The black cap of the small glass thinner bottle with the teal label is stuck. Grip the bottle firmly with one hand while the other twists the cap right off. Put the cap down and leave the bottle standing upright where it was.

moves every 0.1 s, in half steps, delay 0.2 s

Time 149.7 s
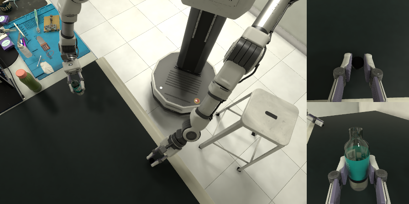C567 R418708355532517407405500468033e435628422 L507718275436564458445500584022e577630346

R478522518 L506508505
R489522509 L506506505
R497518503 L504502504
hold
R504500501
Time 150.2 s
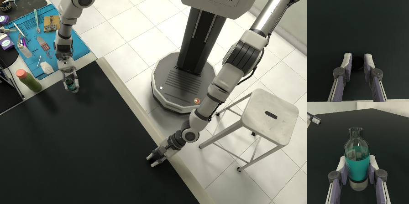C567 R411714360531517406405500468033e434637425 L507722275436564458445500584022e578635347

hold
L504498507
hold
hold
hold
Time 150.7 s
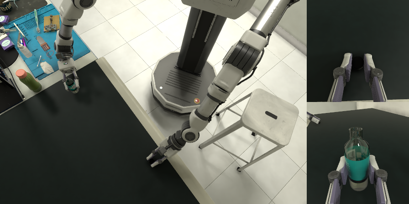C567 R411714360531517406405500469033e435639425 L507722275436564458445500583022e578635347

hold
R503498500
hold
hold
hold
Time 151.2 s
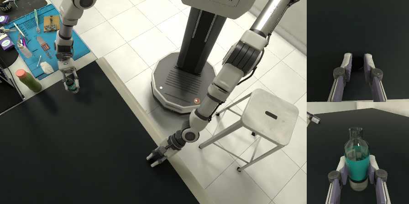C567 R411714360531517406405500469033e435639425 L507722276436564458445500584022e578635347

hold
hold
hold
hold
R503496500500500500523 L504498507500500500519
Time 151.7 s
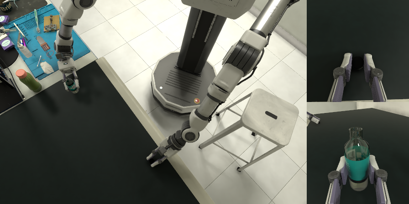C567 R411714359531517406405500469033e435639425 L507722276436564458445500584022e578635347

hold
L504498504
R503496503
R502496507500500500510 L507494507500500500514
R498494520 L513480512
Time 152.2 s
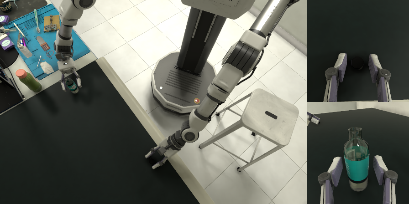C567 R411714359531517406405500469056e435639425 L507722276436564458445500584041e578635347

R493490537500500500510 L519462515500500500516
R486478553 L526442519
R483468561500500500510 L530434526500500500516
R483460558 L532434527
R486458550499500501510 L530440523500500500517
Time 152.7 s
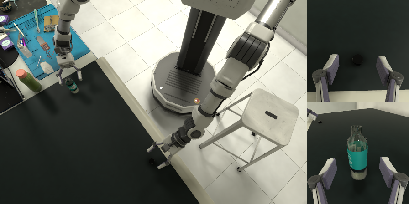C567 R408712368531517406405500469080e432636429 L510714278436564458445500583071e577624346

R490460537 L526450519
R494466527500498500500 L520462516
R499478516 L512478511
R502490507
hold
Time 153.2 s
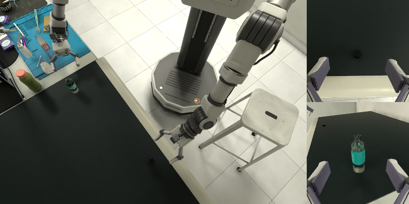C567 R405703378531517406405500469096e426626440 L517701282436564457445500583096e577604347

hold
hold
hold
L501496501
R504496501
hold
